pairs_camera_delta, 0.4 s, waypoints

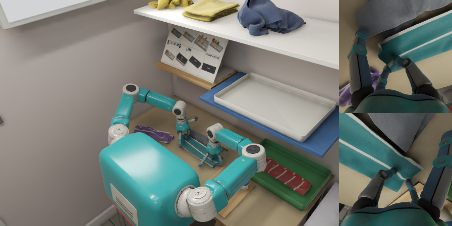R 244 256 1543, 5 77 64, 54 52 -66, 36, tips 0 -3 124, 96 0 108, 0 46 123, -94 0 110. L 93 149 1668, 17 82 55, 89 11 -44, 0, tips 0 1 124, 75 0 122, 0 -12 125, -75 0 122. Base. Camera 1153, -8 -80 -59

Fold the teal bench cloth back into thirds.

R: position x=+0 y=+2 z=+1 rotation rx=+0.5 ry=-0.4 rz=+0.4 grip=-36 thumb thumb_x=+0 thumb_y=+16 thumb_z=-11 index index_x=-4 index_y=+0 index_z=+4 middle middle_x=+0 middle_y=-27 middle_z=-5 ring ring_x=+3 ring_y=+0 ring_z=+3 | L: position x=+0 y=+0 z=+0 grip=-1 thumb thumb_x=+0 thumb_y=-20 thumb_z=-14 index index_x=+0 index_y=+0 index_z=+0 middle middle_x=+0 middle_y=+29 middle_z=-20 ring ring_x=-1 ring_y=+0 ring_z=+0 | base forward=+0 left=+0 turn_left=+0.0
